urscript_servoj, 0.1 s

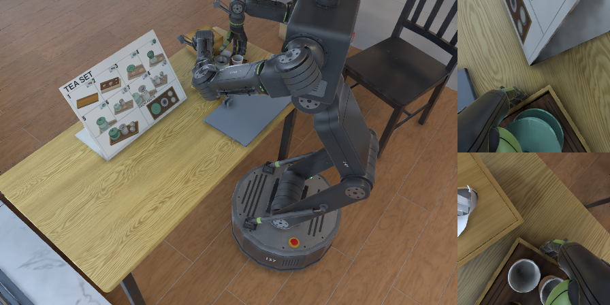R joints 8 40 -10 101 44 -98 120, 405 -318 60, 16 63 -76, -20 -73 -65, 96, tips 15 -25 115, 21 122 114, 4 124 115, -13 124 112, -28 115 94. L joints 58 -7 -85 61 59 -79 154, 436 -155 57, -6 -64 -76, -7 -76 65, 96, tips 15 25 116, 21 -122 115, 4 -124 116, -12 -123 112, -28 -116 93. Torso joints 449. Base. Camera -33 1028 1158, 19 -59 -78, -95 -32 1
servoj([0.1336, 0.6958, -0.1782, 1.7575, 0.7705, -1.7024, 2.0980]) # right
rq_move(0) # right
set_thumb([0.015, -0.025, 0.115]) # right
set_index([0.021, 0.122, 0.114]) # right
set_middle([0.004, 0.124, 0.115]) # right
set_ring([-0.013, 0.124, 0.112]) # right
set_little([-0.028, 0.115, 0.094]) # right
servoj([1.0123, -0.1268, -1.4864, 1.0694, 1.0353, -1.3843, 2.6813]) # left
rq_move(0) # left
set_thumb([0.015, 0.025, 0.116]) # left
set_index([0.021, -0.122, 0.115]) # left
set_middle([0.004, -0.124, 0.116]) # left
set_ring([-0.012, -0.123, 0.112]) # left
set_little([-0.028, -0.116, 0.093]) # left
set_torso([0.449])
set_base([0.000, 0.000, 0.0000])

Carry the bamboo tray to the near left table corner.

servoj([0.1317, 0.6850, -0.1745, 1.7586, 0.7857, -1.6924, 2.1007]) # right
set_index([0.021, 0.113, 0.119]) # right
set_middle([0.004, 0.110, 0.120]) # right
set_ring([-0.013, 0.113, 0.117]) # right
set_little([-0.028, 0.116, 0.093]) # right
servoj([1.0047, -0.1305, -1.4786, 1.0733, 1.0385, -1.3643, 2.6810]) # left
set_thumb([0.015, 0.024, 0.116]) # left
set_index([0.021, -0.114, 0.119]) # left
set_middle([0.003, -0.112, 0.120]) # left
set_ring([-0.013, -0.114, 0.116]) # left
set_base([0.000, 0.000, 0.0002])
